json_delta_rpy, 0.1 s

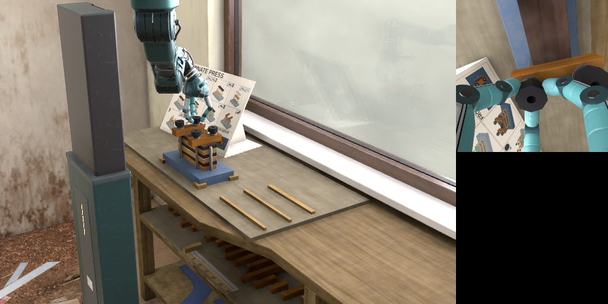R 404 396 198, -1 1 -100, -74 67 1, 30, tips 0 -24 152, 19 11 152, -21 12 152. Base. Camera -608 -1534 926, 48 80 -37, 86 -51 0

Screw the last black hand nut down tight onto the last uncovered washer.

{"arm": {"position": {"x": 0.2, "y": 0.6, "z": -0.2}, "rotation": {"roll": 0.2, "pitch": -0.2, "yaw": -2.7}, "grip": 0.11, "thumb": {"thumb_x": 0.0, "thumb_y": -6.0, "thumb_z": 2.0}, "index": {"index_x": 7.0, "index_y": 5.0, "index_z": 3.0}, "middle": {"middle_x": -7.7, "middle_y": 4.8, "middle_z": 2.9}}}
